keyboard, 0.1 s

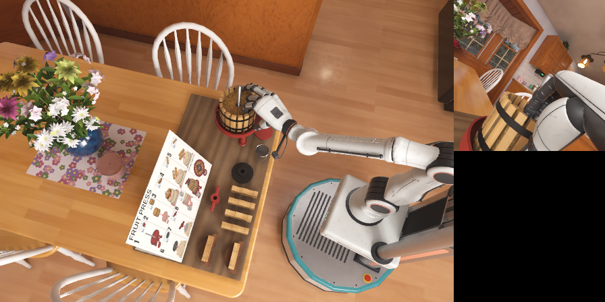R 79 1114 661, -48 74 47, -49 -67 56, 62, tips 21 -16 175, 30 67 172, 7 69 170, -18 150 173, -40 147 146. Base. Camera 2086, 0 92 40, 100 0 0

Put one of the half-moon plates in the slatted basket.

> a1 r9 w1 x1
